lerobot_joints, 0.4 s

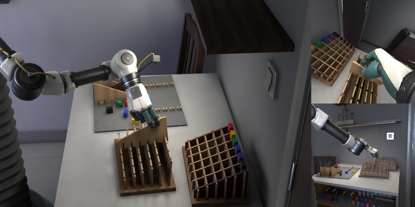R joints 6 52 76 6 -89 124, 351 -713 178, 27 -27 -92, -59 -80 6, 0, tips 15 39 124, 23 54 125, 5 55 125, -10 43 56, -22 42 51. Torso joints 442. Base. Camera -529 -1689 1067, 57 63 -53, 74 -68 -1
{"j1.pos": 6.4, "j2.pos": 52.0, "j3.pos": 76.2, "j4.pos": 6.0, "j5.pos": -88.7, "j6.pos": 124.2, "grip.pos": 0, "thumb_x.pos": 15.2, "thumb_y.pos": 39.4, "thumb_z.pos": 124.1, "index_x.pos": 23.4, "index_y.pos": 54.3, "index_z.pos": 125.4, "middle_x.pos": 5.4, "middle_y.pos": 54.5, "middle_z.pos": 125.2, "ring_x.pos": -10.4, "ring_y.pos": 43.1, "ring_z.pos": 55.6, "little_x.pos": -22.0, "little_y.pos": 41.8, "little_z.pos": 50.7, "t1.pos": 441.9, "forward.pos": 0.0, "left.pos": 0.0, "turn_left.pos": 0.0}

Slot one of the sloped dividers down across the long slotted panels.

{"j1.pos": 6.8, "j2.pos": 51.0, "j3.pos": 75.1, "j4.pos": 5.1, "j5.pos": -87.9, "j6.pos": 124.1, "grip.pos": 1, "thumb_x.pos": 16.7, "thumb_y.pos": 53.6, "thumb_z.pos": 119.1, "index_x.pos": 21.6, "index_y.pos": 47.0, "index_z.pos": 122.4, "middle_x.pos": 5.1, "middle_y.pos": 45.7, "middle_z.pos": 120.9, "ring_x.pos": -10.6, "ring_y.pos": 43.4, "ring_z.pos": 55.4, "little_x.pos": -21.6, "little_y.pos": 41.8, "little_z.pos": 50.7, "t1.pos": 441.8, "forward.pos": 0.0, "left.pos": 0.0, "turn_left.pos": 0.0}
